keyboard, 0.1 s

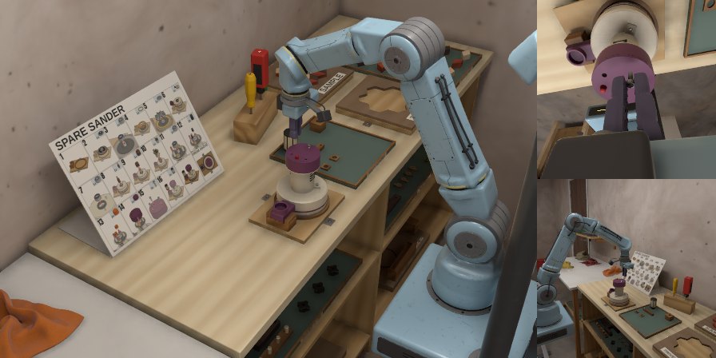R 55 920 1431, 0 100 1, 54 0 84, 8. Base. Camera 1948, -1 60 80, 100 1 0

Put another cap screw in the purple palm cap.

> a4 f7 s8 x8
